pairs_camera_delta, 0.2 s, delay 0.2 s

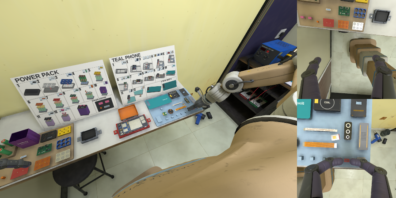R 283 58 736, -13 37 92, 92 -29 25, 13, tips 0 -15 130, 0 15 131. L -424 219 314, 0 65 76, 86 -39 33, 126, tips 0 75 146, 0 -74 147. Base. Head -30 50. Camera 617, 0 -64 -77

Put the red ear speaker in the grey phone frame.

R: position x=+0 y=+1 z=+2 rotation rx=+0.0 ry=-0.1 rz=+0.0 grip=-2 thumb thumb_x=+0 thumb_y=+3 thumb_z=+0 index index_x=+0 index_y=-2 index_z=+0 | L: position x=+0 y=+0 z=+0 rotation rx=+0.0 ry=+0.1 rz=-0.1 | base forward=+0 left=+0 turn_left=+0.0
